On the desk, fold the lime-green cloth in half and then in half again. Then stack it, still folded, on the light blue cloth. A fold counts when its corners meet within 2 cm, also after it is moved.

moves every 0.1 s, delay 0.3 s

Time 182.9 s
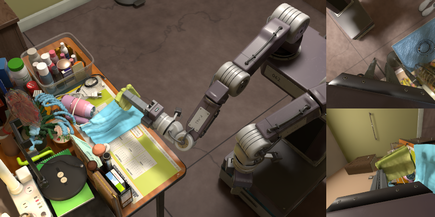C555 R466754449422484561490599513000e556727443 L555759363500600500484500401030e612678391

R482507507497496497500
R485508506496497497500
R491510503496498497500
R498511499495498496500
R507511494495499496500
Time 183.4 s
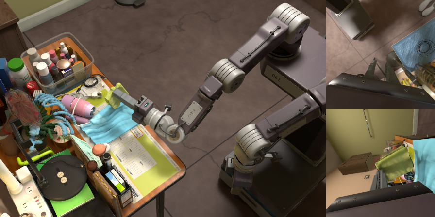C555 R455757453418491557494600508000e553728447 L555759363500600500484500401030e612678391

R513509490496501497500
R517510488496502497500
R518511488495502496500
R519512489494503495500
R518514490493503494500
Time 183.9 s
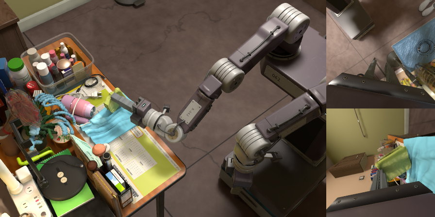C555 R456763451417500557500600500000e553728446 L555759363500600500484500401030e612678391

R517517490491504492500
R515517492490504491500
R510511495493502494500
R504503499497501498500
hold
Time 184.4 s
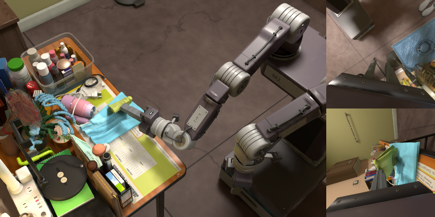C555 R465772444422517560511598486000e557726441 L555759363500600500484500401030e612678391

hold
hold
hold
R501499502498500499506
R501499503495501497508
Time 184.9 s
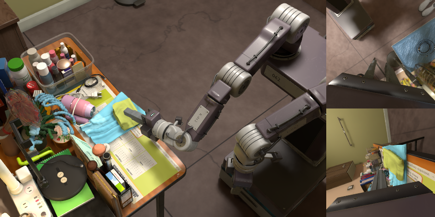C555 R467774443423522560514597482000e558725440 L555759363500600500484500401030e612678391

R501498505492502493500
R501497507489502491503
R501497508486503490500
R501497508485503489504
R501497507485503488500
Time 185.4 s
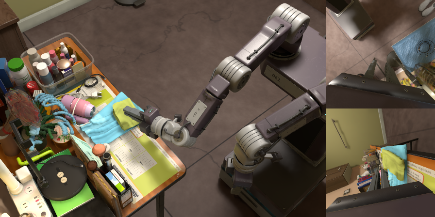C555 R466774445427535559522593472008e555714441 L555759363500600500484500401030e612678391

R502496507486503488503
R502496507486503489500
R501497507485503489503
R501497507485504489500
R502496507486504489500
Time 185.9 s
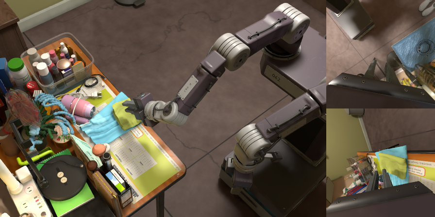C555 R467773448438560551536579450015e552699446 L555759363500600500484500401030e612678391

R502496506486503489500
R502496506485502489505
R501496506484502490500
R500498507484502491503
R499501507484501492500
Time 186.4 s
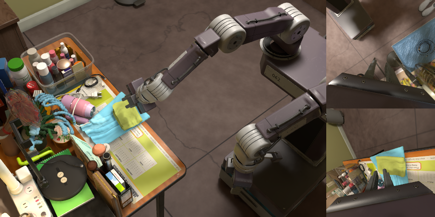C555 R467771451457584533546552428023e548688457 L555759363500600500484500401030e612678391

R499503508483500494503
R499503508482499495500
R499502509482499495503
R498502509482499495500
R498503508482500495500
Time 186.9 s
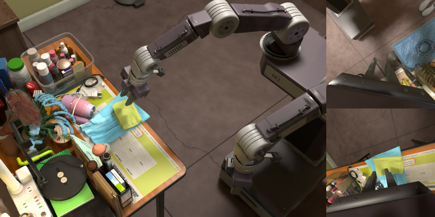C555 R466772455468594509550525417029e544685467 L555759363500600500484500401030e612678391

R498503508482500494500
R498502507482499495503
R498503506482500496500
R499504505482501498500
R498505504482503499500
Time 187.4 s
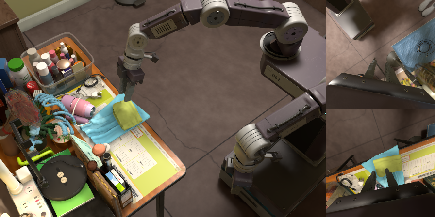C555 R464774459478595478551492415035e540687480 L555759363500600500484500401030e612678391

R498506503482504500500
R497507502482504501500
R497507502482504501500
R497506503482504501500
R497505503484504501500
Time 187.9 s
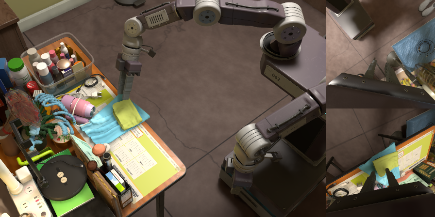C555 R462778462478582447547461421035e537699494 L555759363500600500484500401030e612678391

R498504502488504501500
R499502501492503501500
R501500500496501501500
hold
hold
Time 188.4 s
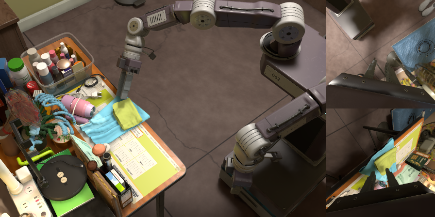C555 R460781463474567431543444429035e536709501 L555759363500600500484500401030e612678391

hold
R501498500
R501500499502499500493
R502503498505498500500
R501505497508497500491
R501507497510497500500
R502507497509497500500
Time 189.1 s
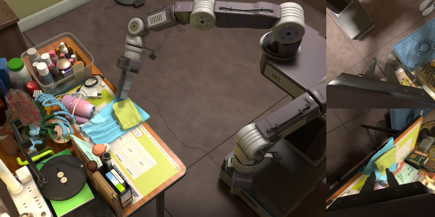C555 R460781463474567431544444430035e536711501 L555759363500600500484500401030e612678391

R502505497
R502503498501500500494
R503501498
R503500498500500500494
R503500498
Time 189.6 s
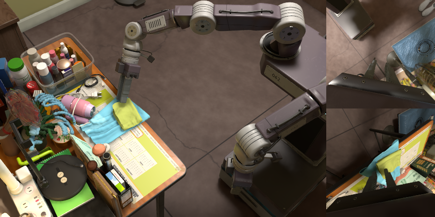C555 R460785462477575438547453425026e536712498 L555759363500600500484500401030e612678391

R503501498500500500495
R503501498
R503501498500500500495
R503501498
hold
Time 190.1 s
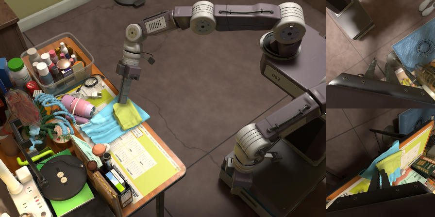C555 R461786460477575438547453425008e536711497 L555759363500600500484500401030e612678391

R502500499
hold
hold
hold
hold
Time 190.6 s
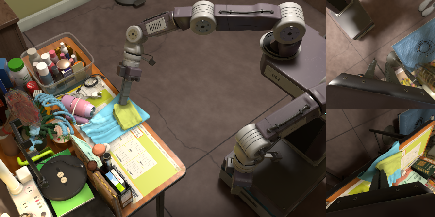C555 R461787460477575438547453425003e536711497 L555759363500600500484500401030e612678391

hold
R502499499
hold
R502498499
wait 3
R502495500501501500500
R502491499
R502487498502502499500
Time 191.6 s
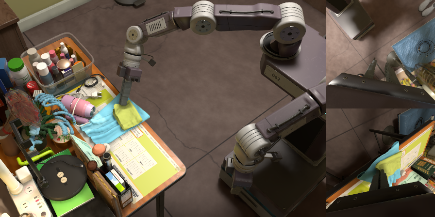C555 R461787460477575438547453425003e536711496 L555759363500600500484500401030e611678391

R503483497503502499500
R505480495505501500500
R506479493507500500500
R505482493507499500500
R504487495506499500500
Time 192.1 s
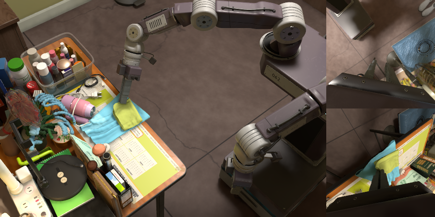C555 R461782459476578442544455422003e536700494 L555759363500600500484500401030e612678391

R503492498
hold
hold
hold
hold
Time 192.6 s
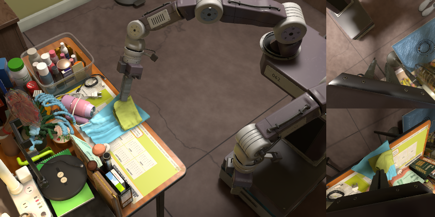C555 R463775456476583449545463419003e538692491 L555759363500600500484500401030e611678391

R504494495503500501500
R507488490506499502500
R511480482511499503500
R515476476514499503500
R518477470515499504500
R520482467515499504500
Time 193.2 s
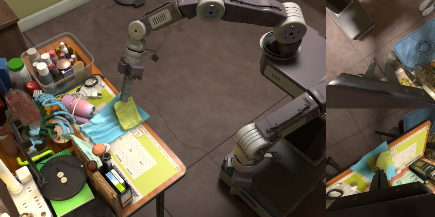C555 R464773454475584452545466418003e539688488 L555759363500600500484500401030e612678391

R520489465514499504500
R521496464512500504500
R521504464509500503500
R521511464507500503500
R520519467506500503500
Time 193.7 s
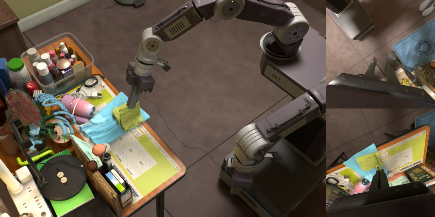C555 R473764439470592474548491413003e548673473 L555759363500600500484500401030e611678391

R518526471504500502500
R515532475502500502500
R512534480501500501500
R509528487
R505520493
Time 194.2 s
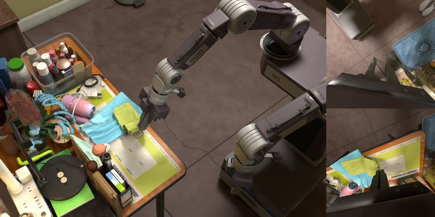C555 R483772421465593486548505413003e554675458 L555759363500600500484500401030e611678391

R503510497
hold
hold
hold
hold
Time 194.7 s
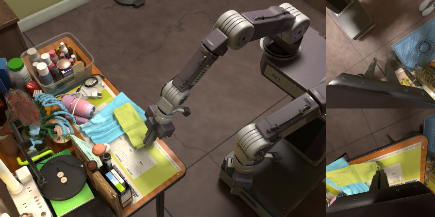C555 R486785414464593487548506413003e553683452 L555759363500600500484500401030e612678391

hold
hold
R500499501
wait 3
R499492504
R496485509
R493476515499500500500
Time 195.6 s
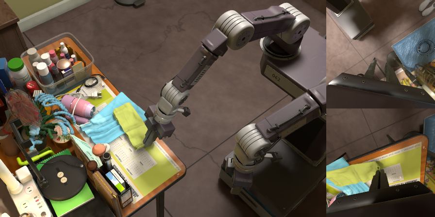C555 R486785414464593487548506413003e553683452 L555759363500600500484500401030e612678391

R490470520498500499500
R487469524495500497500
R485474527492500496500
R483481530490500495500
R482486533488499495500
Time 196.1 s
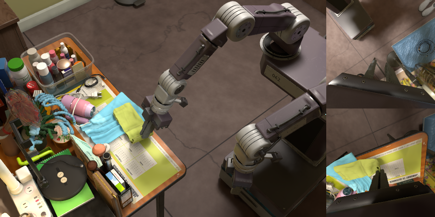C555 R482774421465592485548504413003e552676460 L555759363500600500484500401030e612678391

R482494533486499496500
R483500531484499496500
R484505528483499496500
R485509526483500496500
R487513523483500496500
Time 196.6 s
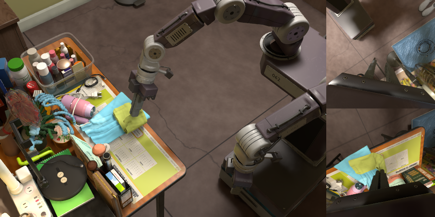C555 R474767436473591468548484414003e547676473 L555759363500600500484500401030e612678391

R488516520483501496500
R490518517484502498500
R493518514485503499500
R495516510486504499500
R497515508488504500500
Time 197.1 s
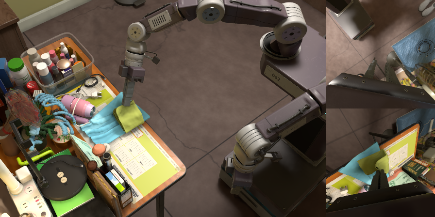C555 R465774450480577439546452425003e537698492 L555759363500600500484500401030e612678391

R498512505491504500500
R499508504493503500500
hold
hold
hold
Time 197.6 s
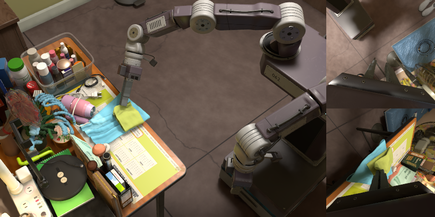C555 R462782455477563426541437434003e536714499 L555759363500600500484500401030e612678391

hold
hold
R502499499
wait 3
R502498500500500500513
hold
hold
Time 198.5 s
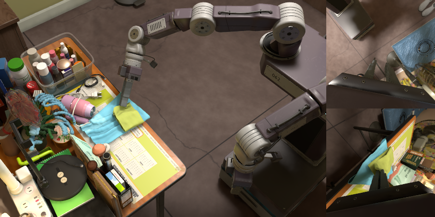C555 R462783455476561425540436435003e536714499 L555759363500600500484500401030e611678391

hold
R502498501500500500504
R502497503
R502495507500500501507
R502492511
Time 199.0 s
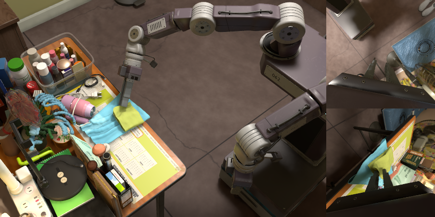C555 R462783455476561425540436435020e536714499 L555759363500600500484500401030e612678391

R504488515500500500512
R507484518
R512480518503499500512
R517476516506498501500
R521474513510497501509
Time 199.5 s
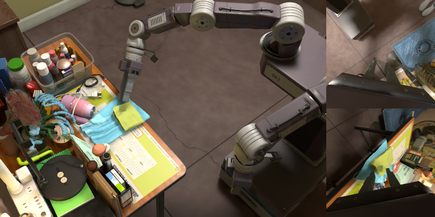C555 R463779461476561425540436435039e536709503 L555759363500600500484500401030e612678391

R524474510513496501500
R522477507513495501500
R517482505510496501500
R511489503506498500500
R505495501503499500500
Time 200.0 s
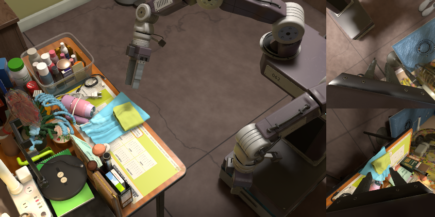C555 R473767468478573435545449427060e542684502 L555759363500600500484500401030e611678391

hold
hold
hold
R498500496503500501484
R493503491506499502468
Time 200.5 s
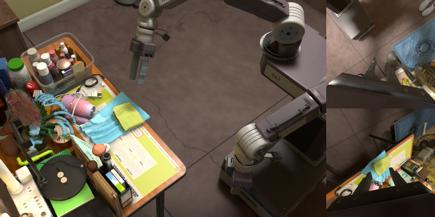C555 R475764469479576439546453425060e544679501 L555759363500600500484500401030e611678391

R486506484511499504500
R481509479515499505484
R478509476517499506500
R477509475517499507488
R477509475517499507500
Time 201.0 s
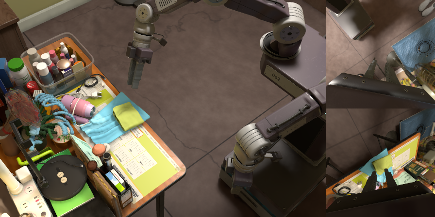C555 R471767464477582448549464421014e543680497 L555759363500600500484500401030e612678391

R478510477516500506500
R481514480513500505500
R485518484509500504500
R490519490505500503500
R495519495
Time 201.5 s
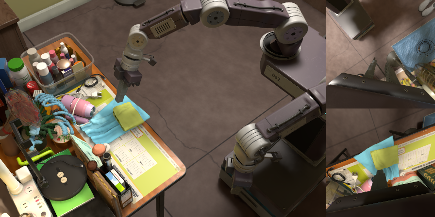C555 R458772452469591473553493415000e540688481 L555759363500600500484500401030e612678391

R499516498
R501514499
R502512500
R502511500
R501508500
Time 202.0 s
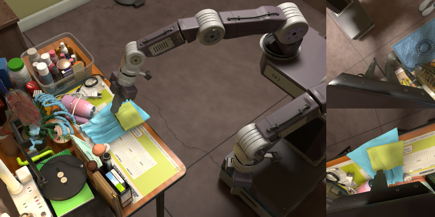C555 R454782448466592479553500415000e538701475 L555759363500600500484500401030e612678391

R501505500
hold
hold
R502495500
R502491500
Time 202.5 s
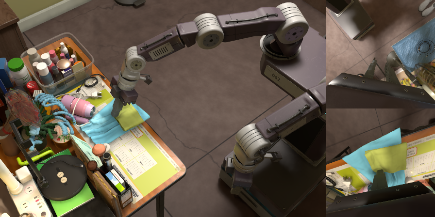C555 R454788447466592479553500415000e537706475 L555759363500600500484500401030e612678391

R502484501
R503479501500500500510
R505474504
R509473507499500500520
R514473513497500499500
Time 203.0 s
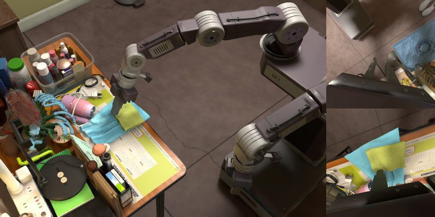C555 R454782448466592479553500415003e538701475 L555759363500600500484500401030e612678391

R518475517494500497514
R521481521490501495500
R523487522486501494513
R523491522483501494500
R522491522482501494510
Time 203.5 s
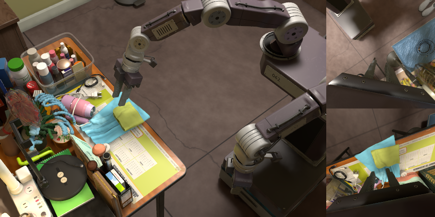C555 R461770455469591471552491415037e541683482 L555759363500600500484500401030e612678391

R522491521483500494500
R521491520484500494500
R517493516487501495500
R513495512491501497500
R507497506495500498500
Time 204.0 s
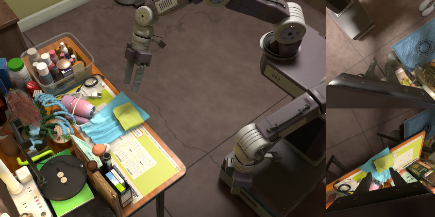C555 R472765466477581446548461421060e543679497 L555759363500600500484500401030e611678391

R503498502
hold
hold
hold
hold
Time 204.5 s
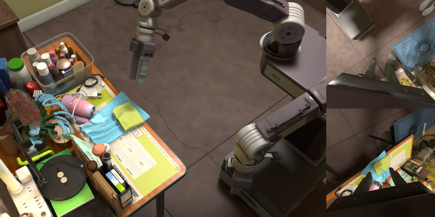C555 R475764469479576439546453425060e544679501 L555759363500600500484500401030e611678391

hold
hold
hold
hold
hold
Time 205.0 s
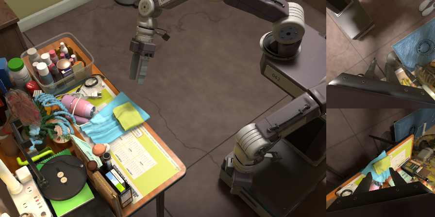C555 R475764469479576439546453425060e544679501 L555759363500600500484500401030e611678391

hold
hold
hold
hold
hold
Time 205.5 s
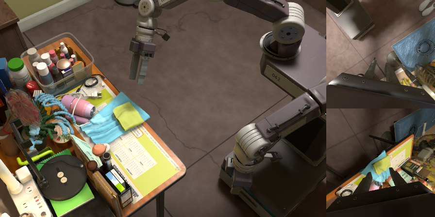C555 R475764469479576439546453425060e544679501 L555759363500600500484500401030e611678391

done
